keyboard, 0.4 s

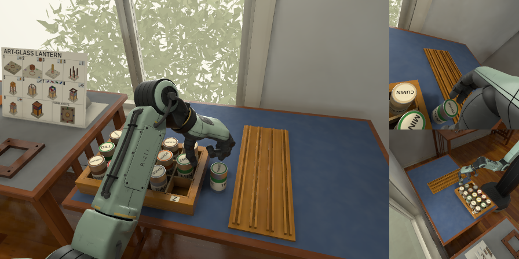R 20 485 500, -1 100 0, 92 1 40, 58, tips 19 18 149, 31 94 150, 8 95 150, -14 49 79. Base. Camera 622, -2 61 79, 100 3 0

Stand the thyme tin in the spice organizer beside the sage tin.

> d32 f14 w3
